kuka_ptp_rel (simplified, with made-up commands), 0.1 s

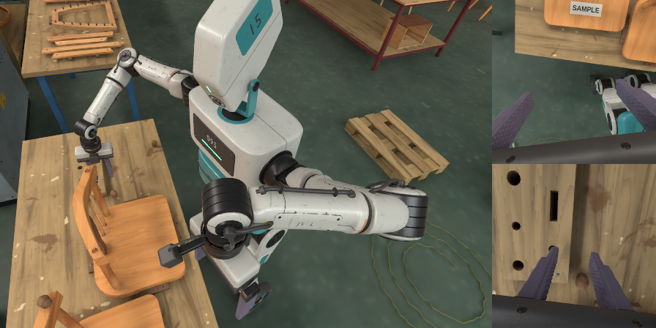R joints 87 76 -119 97 -95 59 -47, 387 -456 69, 0 0 -100, -94 34 0, 48. L joints -8 131 34 100 135 -101 30, 355 335 519, 0 0 -100, 0 -100 0, 128. Torso joints 394. Base. Camera 498 508 1111, -47 -48 -74, -78 62 9

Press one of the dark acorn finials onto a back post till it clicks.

R: PTP_REL {A1 -0.13, A2 -0.26, A3 0.16, A4 0.53, A5 -0.38, A6 0.07, A7 -3.35}
